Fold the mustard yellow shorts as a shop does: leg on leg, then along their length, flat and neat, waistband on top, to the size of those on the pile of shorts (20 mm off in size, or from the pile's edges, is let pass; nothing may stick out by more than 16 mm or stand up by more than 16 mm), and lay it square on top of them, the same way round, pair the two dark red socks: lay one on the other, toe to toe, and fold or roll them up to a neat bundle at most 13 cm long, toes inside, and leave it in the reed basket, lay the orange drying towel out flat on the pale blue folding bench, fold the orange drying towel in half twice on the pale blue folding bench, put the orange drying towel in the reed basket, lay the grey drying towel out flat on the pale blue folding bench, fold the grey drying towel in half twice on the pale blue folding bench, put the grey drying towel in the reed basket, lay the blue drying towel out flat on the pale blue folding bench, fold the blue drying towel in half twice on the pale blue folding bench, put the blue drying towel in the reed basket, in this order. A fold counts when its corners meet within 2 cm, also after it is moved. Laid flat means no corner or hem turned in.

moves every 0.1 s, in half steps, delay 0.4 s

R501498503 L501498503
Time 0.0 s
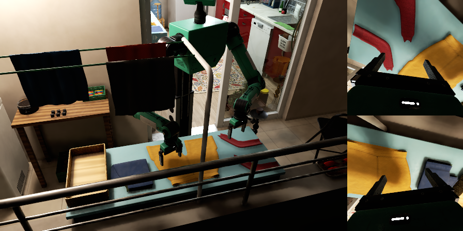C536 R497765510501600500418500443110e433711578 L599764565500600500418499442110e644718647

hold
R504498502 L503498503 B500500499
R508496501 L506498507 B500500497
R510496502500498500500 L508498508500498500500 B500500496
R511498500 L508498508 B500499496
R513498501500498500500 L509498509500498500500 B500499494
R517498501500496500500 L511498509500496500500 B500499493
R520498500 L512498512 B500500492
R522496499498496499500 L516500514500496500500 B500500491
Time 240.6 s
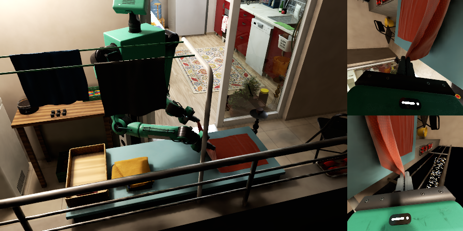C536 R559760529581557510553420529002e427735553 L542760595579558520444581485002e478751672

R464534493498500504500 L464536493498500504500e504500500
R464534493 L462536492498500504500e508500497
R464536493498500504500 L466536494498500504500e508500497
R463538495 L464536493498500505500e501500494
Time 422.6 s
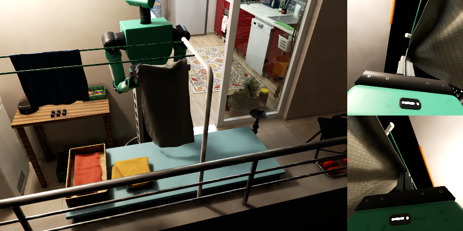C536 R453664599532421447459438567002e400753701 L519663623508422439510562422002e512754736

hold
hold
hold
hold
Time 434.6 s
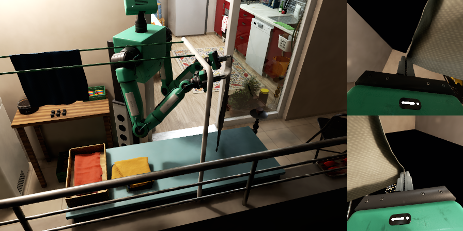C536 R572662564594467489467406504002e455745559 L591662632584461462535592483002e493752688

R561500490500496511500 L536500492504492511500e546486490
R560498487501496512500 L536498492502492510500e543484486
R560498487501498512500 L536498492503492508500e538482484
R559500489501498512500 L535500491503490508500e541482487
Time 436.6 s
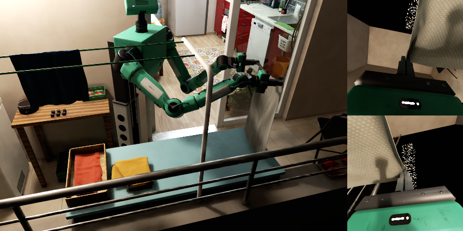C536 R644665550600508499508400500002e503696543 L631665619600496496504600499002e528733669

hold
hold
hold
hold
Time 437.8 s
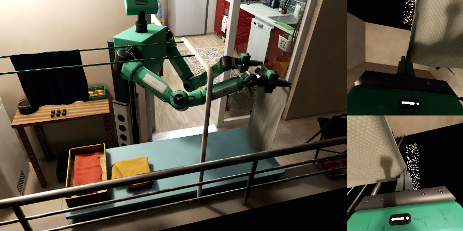C536 R652666550599513500513401500002e508688546 L635666618600499500501600500002e533729669

hold
hold
hold
hold
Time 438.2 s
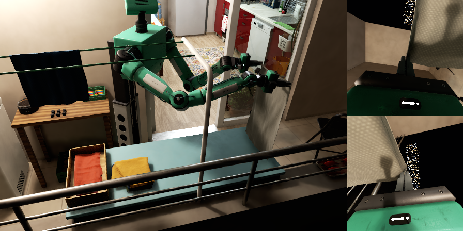C536 R652666550599513500513401500002e508688546 L635666618600499500501600500002e533729669

hold
hold
hold
hold
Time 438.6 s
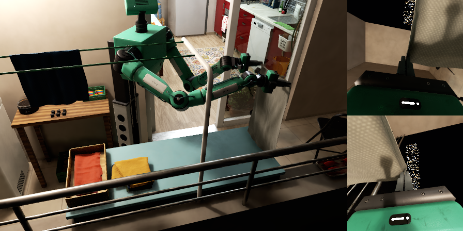C536 R652666550599513500513401500002e508688545 L635666618600499500501600500002e533729669

hold
hold
hold
hold
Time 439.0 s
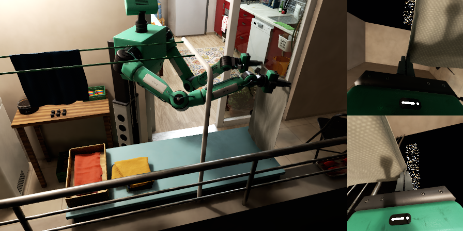C536 R652666550599513500513401500002e508688545 L635666618600499500501600500002e533729669

R497496503 L497496503
hold
hold
hold
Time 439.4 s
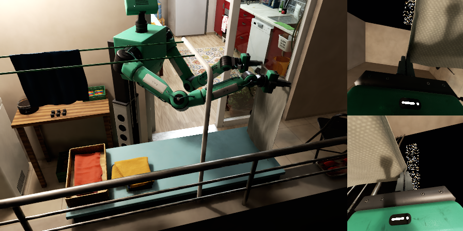C536 R652666550599513500513401500002e508688545 L635666618600499500501600500002e533729669

hold
hold
hold
hold
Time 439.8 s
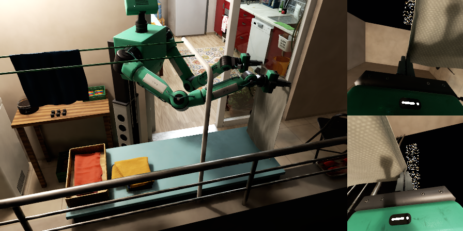C536 R652666550599513500513401500002e508688545 L635666618600499500501600500002e533729669

hold
hold
hold
hold
hold
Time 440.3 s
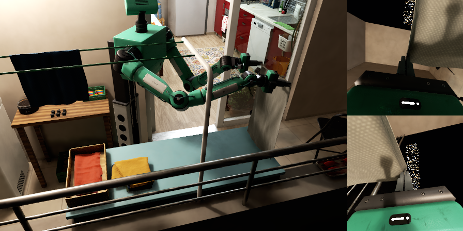C536 R652666550599513500513401500002e508688545 L635666618600499500501600500002e533729669

hold
hold
hold
R488508501500500504500 L488508501500500504500
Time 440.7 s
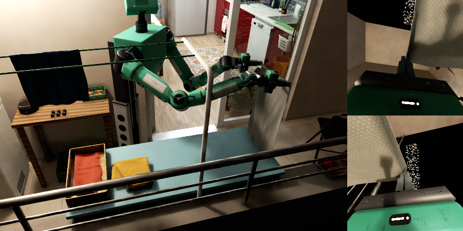C536 R652666550599513500513401500002e508688545 L635666618600499500501600500002e533729669

R479518497499500508500 L478520499500498509500
R469528495499500508500 L469528495500496509500
R464534493500500511500 L463534495500496511500e487512505
R462538492500500511500 L461536494500498511500e499512517
R461538494500500511500 L462538496500498511500e491512511
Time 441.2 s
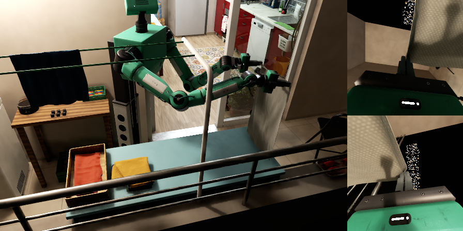C536 R651667550599515500515401500002e508688545 L634667618600501500499600500002e533730668

R462538496500500511500 L462540496500498511500
R461536494500498511500 L460536496500496511500
R461536494500498511500 L461536494499496513500e487508501
R461538494500496511500 L461536494499496513500e500506511
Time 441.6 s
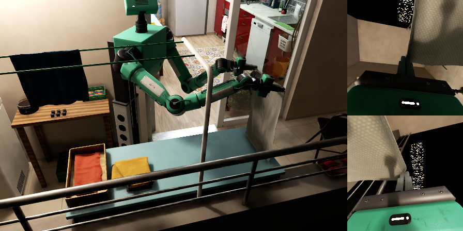C536 R644674547598522500522402500002e502693541 L627674616600508502492600500002e530733669

R463536495500496511500 L462538496499496513500e491508505
R462536496500496511500 L463536495499496513500e480508496
R459536495500496509500 L461534494500496511500e487506499
R459536495499496508500 L459534493500496511500e499506508
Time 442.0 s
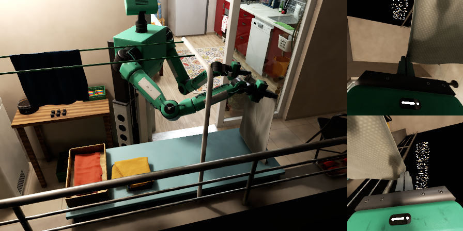C536 R636683546595530501530405500002e496698536 L619683614599517504483599499002e524736670

R461536494499496508500 L461538494500496511500e491506505
R463534495500496509500 L463536495500496511500e481506498
R460536496500496509500 L460536496498496510500e488506503
R459536495499496508500 L460536496498496510500e500506509
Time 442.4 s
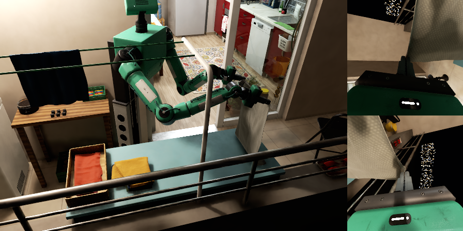C536 R628691544593537503537407501002e489701531 L611691613597525507475597498002e521738670

R460536496499496508500 L462536496500498511500e497506507
R463534495499498508500 L463536495500498511500e498504505
R461536494499498508500 L461536494498496510500e501502507
R460536496499496508500e473514492 L461536494498496510500e494506504
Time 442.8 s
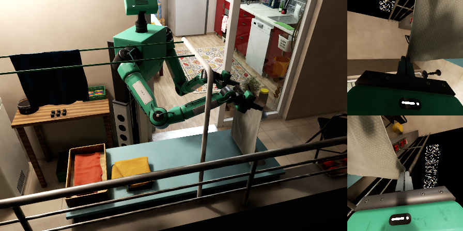C536 R620700542590542506542409503002e481704527 L602700611594532510468595497002e518739672

R461536494499496508500e473512492 L461536494498498510500e481508498
R462534496499498508500 L461536494499498508500e484506502
R461536494499498508500 L462536496499496508500e489504504
R463536495499496506500 L462536496499496508500e496504505
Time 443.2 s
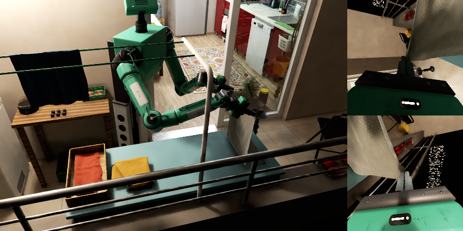C536 R610709540587548508548413505002e471707523 L593709608591540512460592495002e517741674

R461536494499496506500 L463536495499498508500e502502505
R460534496499498506500 L463536495499498508500e497504503
R462534496499498506500 L461536494498498510500e495504502
R463534495499498506500 L461534494499498508500e491504500
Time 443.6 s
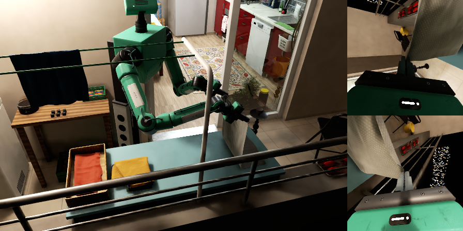C536 R603716538584553509553415506002e466708521 L586717607588545513455589493002e514743675

R471526496499498506500 L473526497499498506500e496500500
R483514499 L483516499e504498502
R493506501 L493506501e506498501
hold
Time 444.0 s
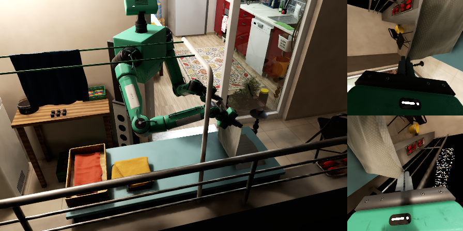C536 R595725536582557510556418508002e458710518 L577725605585551514450586492002e513744676

hold
hold
hold
hold
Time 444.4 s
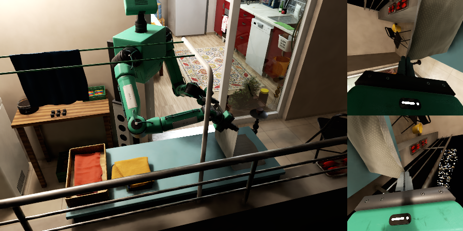C536 R590729535580559511558419508002e454710517 L573729604583553515448585491002e513744677

L498498504
R501496503
hold
hold
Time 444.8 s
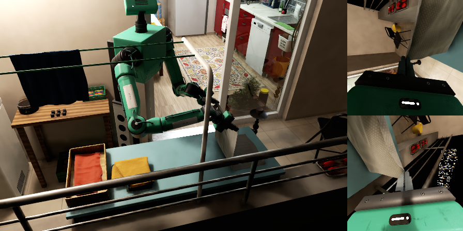C536 R590729535580559511558419508002e454710517 L573729604583553515448585491002e513744677

hold
hold
hold
hold
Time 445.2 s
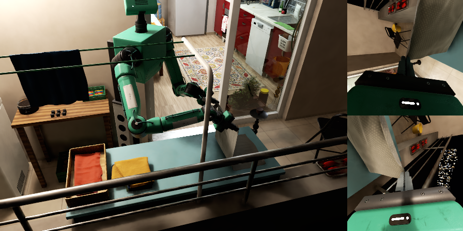C536 R591729535580559511558419508002e455710517 L573729604583553515448585491002e513744677

hold
hold
hold
hold
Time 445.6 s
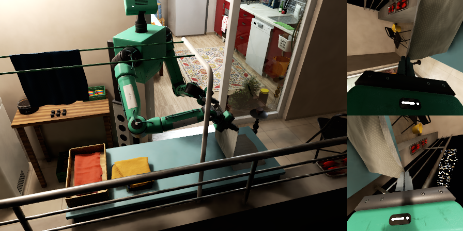C536 R591729535580559511558419508002e455710517 L573729604583553515448585491002e513744677

hold
R500498504 L500498504
R503498508500498500500 L501498507499498502500 B500500498
R505498513 L501498512 B500500496
R509496515500498500500 L502498514500498500500 B500500494
R512496518 L505498518500496500500 B500500493
R514498524500496500500 L506498520500496500500 B500500491
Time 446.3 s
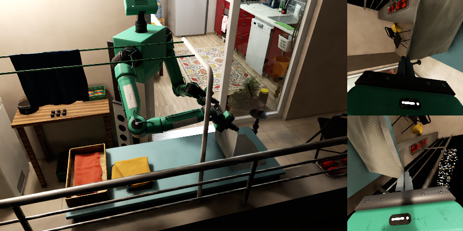C536 R591729535580559511558419508002e455710517 L573729604583553515448585491002e513744677

R518498528500494500500 L507498523500496500500 B500500489
R520496529500494500500 L508498526500494500500 B500500487
R521496531498496499500 L509498528498494499500 B500499486
R526498536498494499500 L510498533498494499500 B500499485
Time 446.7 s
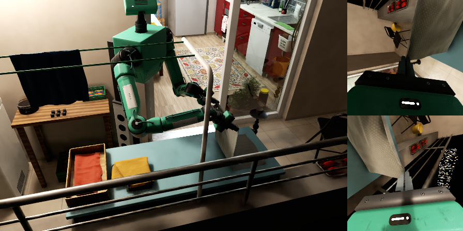C536 R591729535580559511558419508002e455710518 L574729604583554515447584491002e514744677

R527498538500494500500 L511500535500494500500 B500500484
R530498542500492500500 L512498536500492500500 B499500482
R533498545499492502500 L515498540500492500500 B499500481
R533496545500492500500 L514498541500492500500 B500500480
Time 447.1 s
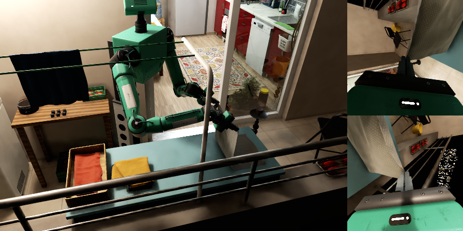C536 R591729535580559511558419508002e454711520 L573729604583553515447584490002e515745676

R534496548500492500500 L514498543500492500500 B500499479
R535500549500492500500 L516498542500490500500 B500499478
R536496551500492500500 L517498545500490500500 B500500477
R538496552500492500500 L516498547500490500500 B500500477
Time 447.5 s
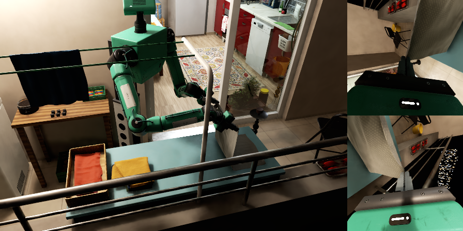C536 R591729535580559512558419508002e454711523 L573729604583553515447585491002e517747676

R539498555498490499500 L517500549500490500500 B500499477
R539498555498490499500 L517498549500490500500e515502526 B500499476
R538496552500492500500 L516498547500492500500 B499500476
R540498553500492500500 L516498547500490500500 B499500476
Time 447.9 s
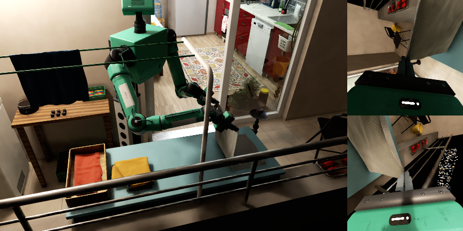C536 R591729535580559511559419508002e454711525 L573729604583553515447585491002e518747676

R539498555500490500500 L516498547500490500500 B500500477
R540496553500490500500 L516498547500490500500 B500500477
R539498550500492500500 L517500545500490500500 B500499477
R536498551500492500500 L517498545500490500500 B500499477
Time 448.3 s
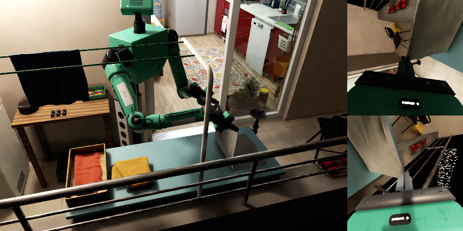C536 R590729535580559511559419508002e454710528 L573729604583553515447585491002e521748676

R535496549500492500500 L514496543500492500500 B500500478
R534496546500492500500 L514498541500492500500 B500500478
R533498545498492499500 L514498541500492500500 B500500479
R530498542498492499500 L514498537500492500500e495504515 B499500481
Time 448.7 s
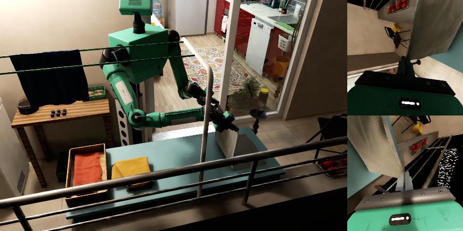C536 R591729535580559511559419508002e454709532 L573729604583553515447584491002e523749675

R530498540500492500500 L513498534500492500500e492506514 B499499482
R527496538500494500500 L510498533500494500500e494504513 B500499483
R522496534500494500500 L509498530500494500500e496504514 B500500485
R522498529500494500500 L509498528500494500500e497502512 B500500486
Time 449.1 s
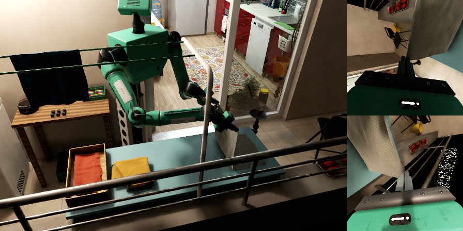C536 R590729534580559511558419508002e453708535 L573729604583553515447585491002e525750674

R520498529500496500500 L510498526500494500500e498502510 B500500487
R515498524500496500500 L506498520e499502506 B500500489
R513498519500496500500 L505498518500496500500e499502506 B500500491
R510496517 L504498515e500500504 B500500493
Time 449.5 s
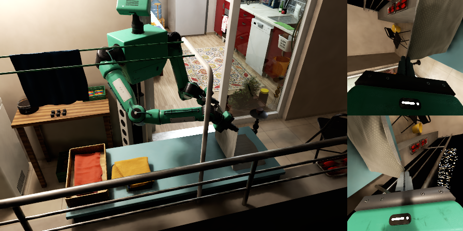C536 R590729534580559511559419508002e453707538 L573729603583554514447584491002e524751674

R508496512500498500500 L501498512500498500500e499500502 B500500494
R504498511 L500498509 B500500496
R501498507 L499498506500498500500 B500500498
hold
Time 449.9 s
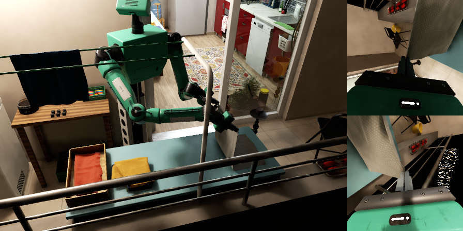C536 R590729534580559511559419508002e453706541 L573729603583554514447584491002e524752673

hold
hold
hold
hold
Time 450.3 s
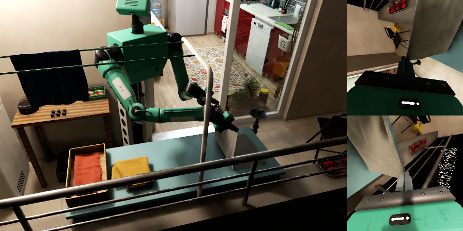C536 R590729534580559511559419508002e453705541 L573729603583554515447584491002e524752673

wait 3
R489506500 L489506500e484504497
R479516497497498501500 L479516497499500502500e465508495
R469526495 L469526495e445512495
R462530492497498501500 L464532493499498502500e433512494
R459534493497498501500 L462534492499498502500e426508494
R462534492497498503500 L461534494498498504500e424506495
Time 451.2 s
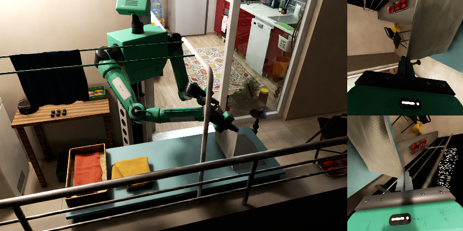C536 R590730534580559511559419508002e453706541 L573730603583554515447584491002e523752673

R463536495495498502500 L461536494e425504495
R464534493496498500500 L461534494501500503500e426500494
R461534494497498501500 L461534494501498503500e430498495
R460534491497496503500 L464534493498498504500e448496499
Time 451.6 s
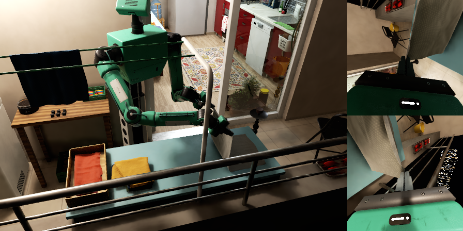C536 R581738532579560511559420511002e444711539 L565738601582556515445583490002e504755673

R462536492497496503500 L464536493e466498502
R466534494495498502500 L463536495498498504500e474498504
R465534495495498502500 L463534495498498504500
R463534495 L463534495498498504500
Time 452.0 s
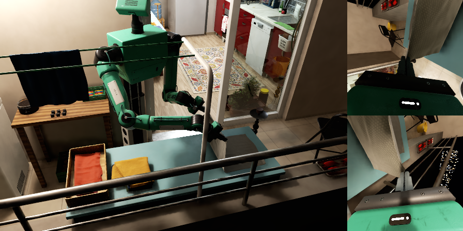C536 R575745530578561510560421513002e438714538 L558745600581557516444582489002e492755672

R463534495497498501500 L463536495500498504500e497500503
R462534492495496502500 L464534493500498504500e503502503
R464534493495496502500 L466534494498498504500e505502502
R466534494495498502500 L465536495498498505500e497500501
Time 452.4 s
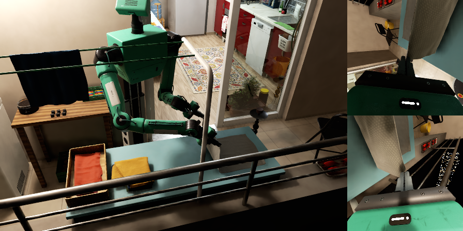C536 R567753528577563509561423518002e431718538 L550753598579559517442581488002e485754674

R465536495495498502500 L463536495e489498500
R464534493495496502500 L463534495498498505500e495500498
R462534492495496502500 L463534495e499500497
R464534493495498502500 L466536494500498504500e503500497
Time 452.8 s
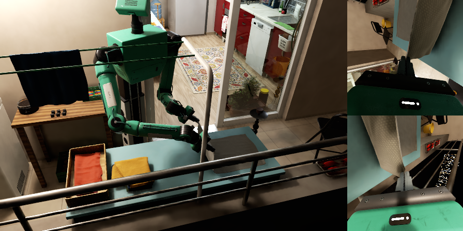C536 R558762526576564509561424522002e423721537 L541762596577561518440579486002e484754676

R465534495495500502500 L463536495500500504500e502500496
R465534495 L465534495498500504500e503500497
R463534495497500501500 L463534495498500504500e499500497
R464532493497500501500 L465534495498500504500e502500495
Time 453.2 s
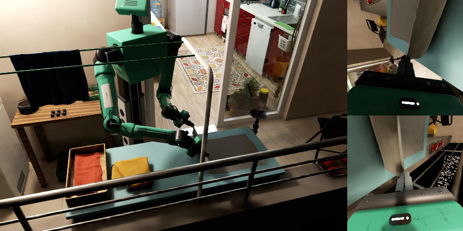C536 R550769524575566508562426526002e418723537 L534769595575563518438577485002e483754676

R463534495497500501500 L463536495498500504500e501500494
R465534495496500500500 L466536494500500504500e503498493
R465534495 L463534495500500504500e500498491
R463536495497500501500 L465534495498500504500e504500491
